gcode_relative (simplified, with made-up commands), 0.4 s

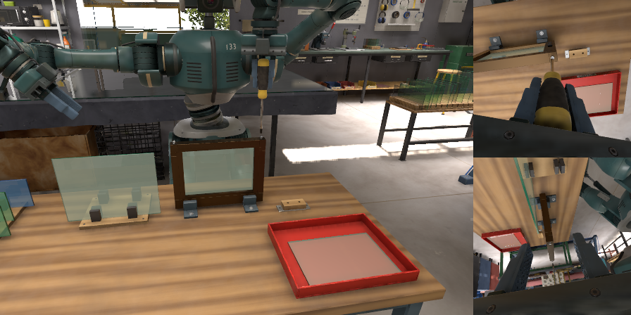R 391 -377 1077, -9 65 -76, -99 -14 0, 53. L 394 102 1131, -1 1 -100, 37 93 0, 29. Base. Camera 1179 -112 1279, -90 17 -41, 18 98 1

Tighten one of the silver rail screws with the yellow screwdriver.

T2 G91 G1 X-0.7 Y-0.5 Z-11.2 A0.0 B0.0 C-30.4 S1.2
